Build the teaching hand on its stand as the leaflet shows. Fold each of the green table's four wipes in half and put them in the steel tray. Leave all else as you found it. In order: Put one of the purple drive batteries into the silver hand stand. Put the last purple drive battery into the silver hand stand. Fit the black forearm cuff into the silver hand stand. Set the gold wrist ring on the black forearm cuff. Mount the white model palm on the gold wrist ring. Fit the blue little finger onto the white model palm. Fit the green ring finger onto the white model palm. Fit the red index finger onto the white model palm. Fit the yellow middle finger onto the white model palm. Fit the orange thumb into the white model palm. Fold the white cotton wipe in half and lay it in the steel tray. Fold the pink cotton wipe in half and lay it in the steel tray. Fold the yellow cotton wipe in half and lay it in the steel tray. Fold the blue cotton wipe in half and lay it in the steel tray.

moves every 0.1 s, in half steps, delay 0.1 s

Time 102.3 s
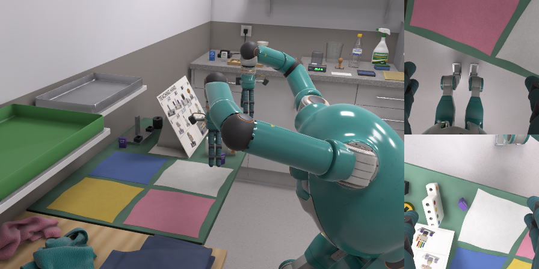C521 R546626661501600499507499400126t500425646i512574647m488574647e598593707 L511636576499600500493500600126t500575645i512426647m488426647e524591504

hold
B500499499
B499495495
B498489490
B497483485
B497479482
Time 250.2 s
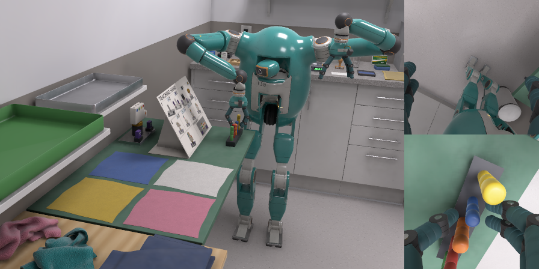C521 R546671751500600500599500517032t500475645i512524646m488524646e481579767 L649601720500600500404500472126t500575645i512426647m488426647e714570745

R500452500
R500456500e497466508
R500466500e499472504
R500480500e499484504
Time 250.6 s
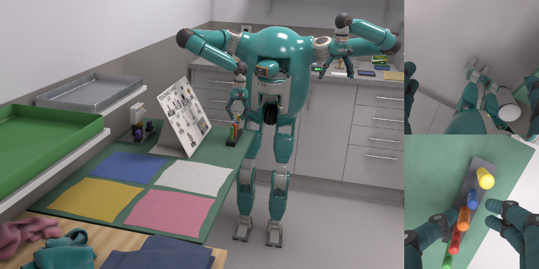C521 R546662751500600499599500517032t500475645i512524646m488524646e480572769 L649601720500600500404500472126t500575645i512426647m488426647e714570745

Re499496502
hold
hold
hold
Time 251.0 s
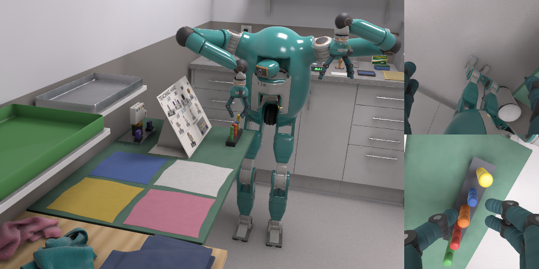C521 R546661751500600500599500517032t500475645i512524646m488524646e480572769 L649601720500600500404500472126t500575645i512426647m488426647e714570745

hold
Rt500493503i500507503m500507503
Rt500480504i500522504m500522504
Rt500460502i500539502m500539502
Rt500461499i500540498m500540498
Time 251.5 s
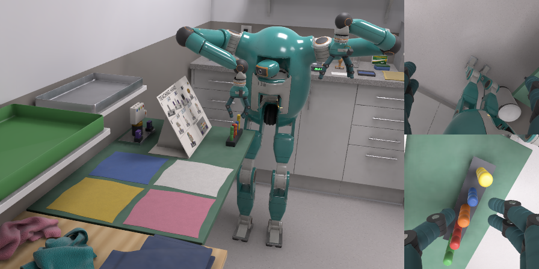C521 R546661751500600500599500517059t500462649i512538650m488538650e480572769 L649601720500600500404500472126t500575645i512426647m488426647e714570745

Rt500470496m500528496
Rt500486496i500514496m500515496
Rt500494498i500506498m500506498
Rt500498499
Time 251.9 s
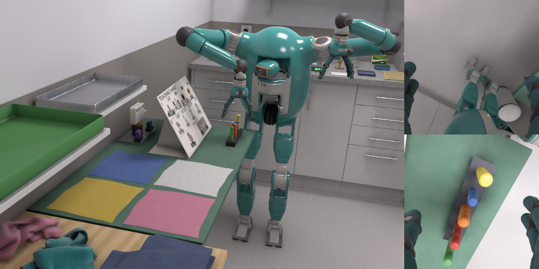C521 R546661751500600500599500517126t500426646i512572647m488573647e480572769 L649601720500600500404500472126t500575645i512426647m488426647e714570745

Rt500503500i500496500m500497500
Rt500512500i500488500m500488500
Ri500488500
Rt500510499i500489499m500490499
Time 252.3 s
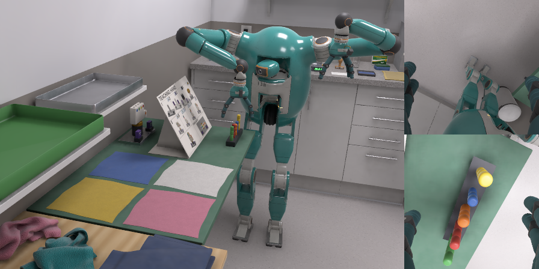C521 R546661751500600500599500517115t500433646i512565647m488565647e480572769 L649601720500600500404500472126t500575645i512426647m488426647e714570745

Rt500507499i500489499m500490499
Rt500506500i500489500m500489500
Rt500506500i500487500m500488500
Rt500507500i500487500m500488500
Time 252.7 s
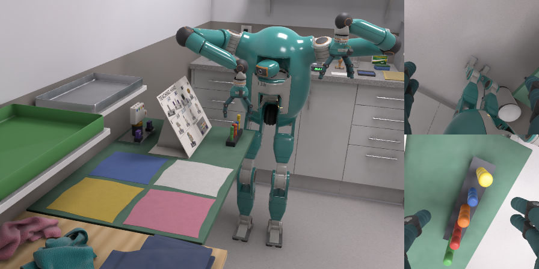C521 R546661751500600500599500517093t500442646i512551646m488552647e480572769 L649601720500600500404500472126t500575645i512426647m488426647e714570745

Rt500508500i500488500m500488500
Rt500508500i500488500m500488500
Rt500509500i500488500m500488500
Rt500509500i500488500m500488500
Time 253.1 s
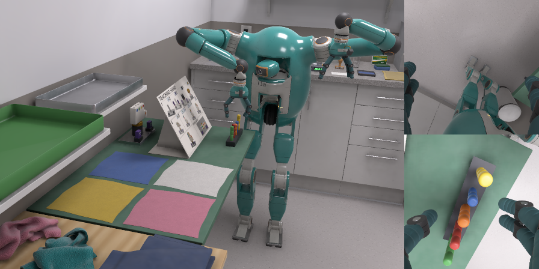C521 R546661751500600500599500517069t500452646i512536646m488538647e480572769 L649601720500600500404500472126t500575645i512426647m488426647e714570745

Rt500509500i500488500m500488500
Rt500511500i500495500m500489500
Rt500512500i500495500m500495500
Rt500512500m500496500
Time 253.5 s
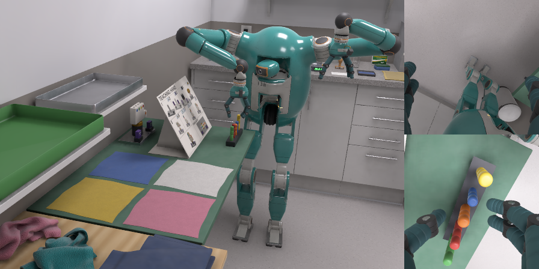C521 R546661751500600500599500517044t500464646i512525646m488524647e480572769 L649601720500600500404500472126t500575645i512426647m488426647e714570745

Rt500506500i500499500m500499500
Rt500507498i500493498m500493498
Rt500504500i500499500m500499500
Rt500507498i500496499m500495499
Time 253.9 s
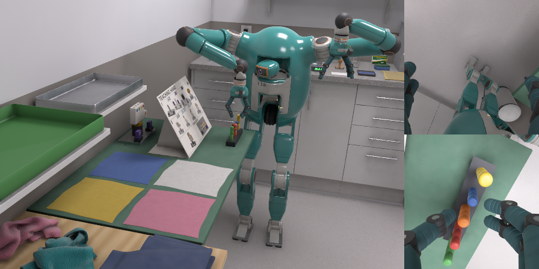C521 R546661751500600500599500517029t500474645i512520646m488520646e480572769 L649601720500600500404500472126t500575645i512426647m488426647e714570745

Rt500516495i500490497m500490497
Rt500501501i500502501m500502501
Rt500496502
Rm500507502
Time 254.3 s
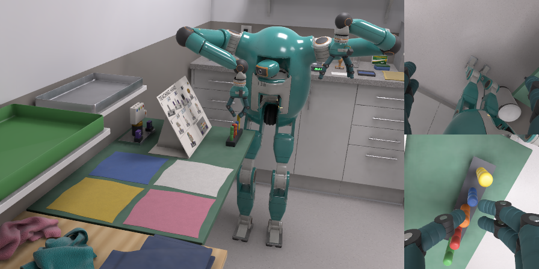C521 R546661751500600500599500517018t500482644i512517645m488517646e480572769 L649601720500600500404500472126t500575645i512426647m488426647e714570745

hold
R500508500
R500516500
R500520500
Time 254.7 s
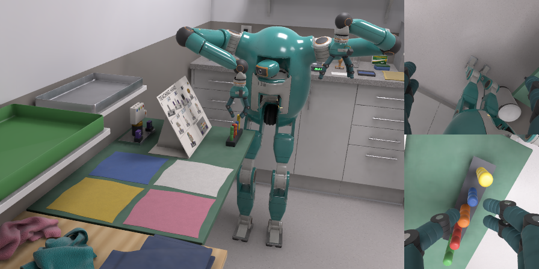C521 R546662751500600500599500517028t500477645i512522647m488522647e480573769 L649601720500600500404500472126t500575645i512426647m488426647e714570745

R500520500
R500514500
hold
hold
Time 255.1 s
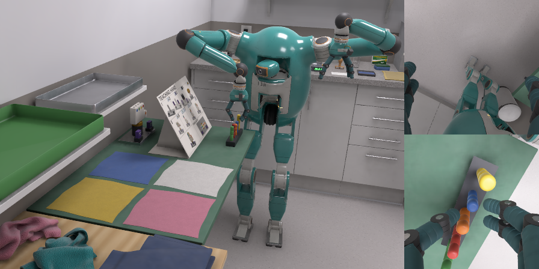C521 R546666751500600500599500517028t500477645i512522647m488522647e481575768 L649601720500600500404500472126t500575645i512426647m488426647e714570745

hold
R500502500t500501500i500499500m500499500
R500506500
R500510500
R500512500
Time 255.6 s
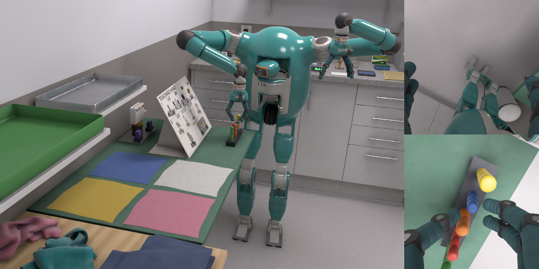C521 R546667751500600500599500517026t500478645i512521647m488521647e481576768 L649601720500600500404500472126t500575645i512426647m488426647e714570745

R497514501
R497516501501498498500
R500516500
R500514500
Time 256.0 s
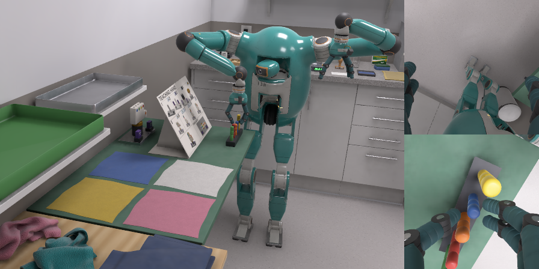C521 R546670751501600500598499518026t500478645i512521647m488521647e480579768 L649601720500600500404500472126t500575645i512426647m488426647e714570745

R500510500
R500506500
hold
hold
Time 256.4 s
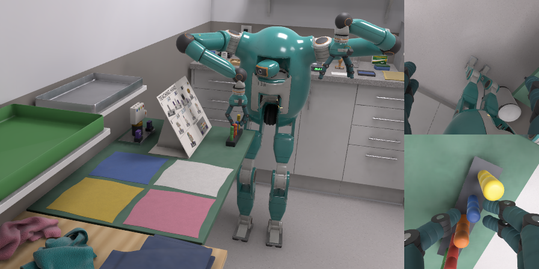C521 R546672751501600500598499518026t500478645i512521647m488521647e481580768 L649601720500600500404500472126t500575645i512426647m488426647e714570745

hold
Rt500504500i500495500m500495500
hold
Rt500505500i500495500m500495500
Rt500504500i500495500m500495500
Rt500504500i500495500m500495500
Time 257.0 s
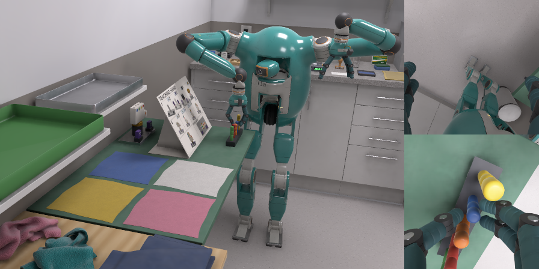C521 R546672751501600500598499518016t500483645i512516647m488516647e481580768 L649601720500600500404500472126t500575645i512426647m488426647e714570745

Rt500504500i500495500m500495500
Rt500504500i500495500m500494500
Rt500499500i500499500m500494500
Rt500499500m500494500
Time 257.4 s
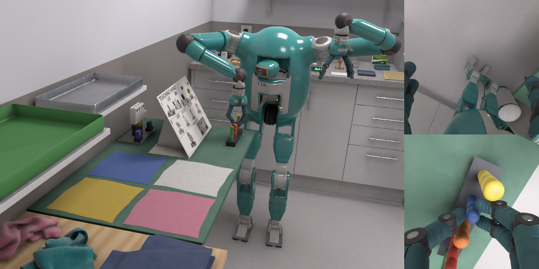C521 R546672751501600500598499518008t500486646i512512647m488510647e481580768 L649601720500600500404500472126t500575645i512426647m488426647e714570745

Rt500503499i500497499m500499499
Rt500508498i500494498m500499499
Rt500509497i500494498m500498498
Ri500494498m500496498
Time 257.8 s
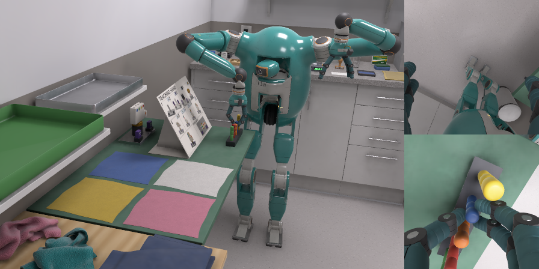C521 R546672751501600500598499518006t500487645i512512647m488508647e481580768 L649601720500600500404500472126t500575645i512426647m488426647e714570745

Rt500506498i500493498
hold
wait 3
R500488500e504484498
R500470500501500503500e502474501
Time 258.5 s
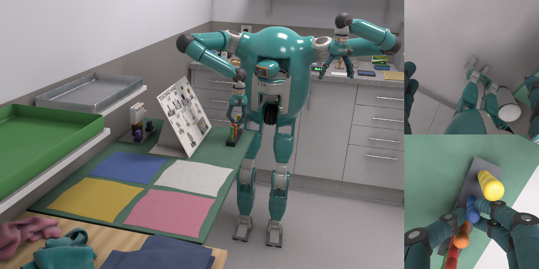C521 R546671751501600500598499518006t500487646i512512647m488508646e481578767 L649601720500600500404500472126t500575645i512426647m488426647e714570745

R500450500e497466508
R498434499499502502500e496454514
R496422499e491448521
R493408496500504500500e489442528
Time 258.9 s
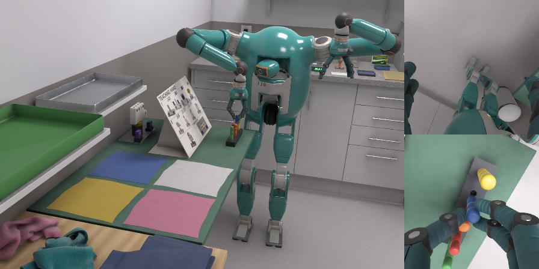C521 R546659751499600500599501517006t500487646i512512647m488508646e480569770 L649601720500600500404500472126t500575645i512426647m488426647e714570745

R490406493e487444534
R484408492500504500500e488448537
R479412489502504501500t500507497i500492497e486454539
R476420489503504499500t500508497e488466537
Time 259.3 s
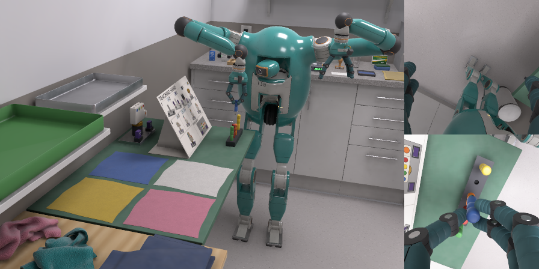C521 R543639750499600500599501514006t500487646i512512647m488508646e477558778 L649601720500600500404500472126t500575645i512426647m488426647e714570745

R469422485500506500500m500496498e484468542
R459430483500510500500i500491496e484476542
R445430478500510500500
R435430474500510500500
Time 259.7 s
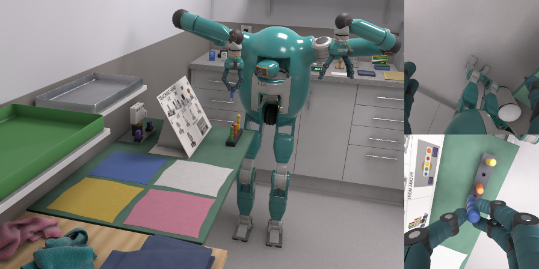C521 R535623746500600500600500509005t500487645i512511647m488508646e473552789 L649601720500600500404500472126t500575645i512426647m488426647e714570745

R428436474502510501500
R422440473502510501500
R419446471499510502500
R416454471499510502500t500509496
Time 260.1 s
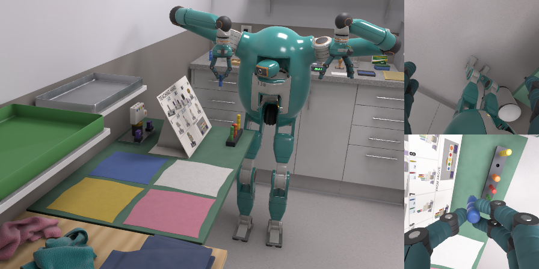C521 R519609740500600500600500502005t500487645i512511647m488508646e469551797 L649601720500600500404500472126t500575645i512426647m488426647e714570745

R417466474502508501500
R417474474502508501500
R417482474499510502500
R416486476499508502500
